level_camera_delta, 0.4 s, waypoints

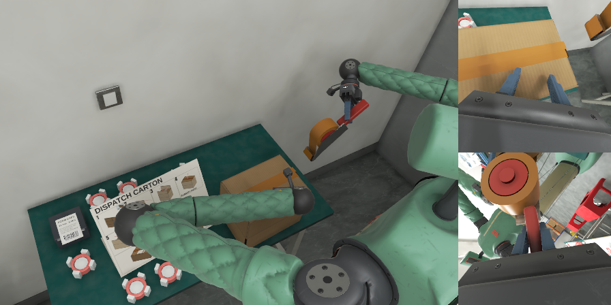R 506 990 1049, -10 43 -90, 56 77 31, 22. L 256 1131 808, -8 71 70, 100 1 10, 55. Base. Camera 1375, 4 75 65, 100 -5 0

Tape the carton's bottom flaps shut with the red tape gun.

R402545509530536477478 L439450480457541504513 B500500500
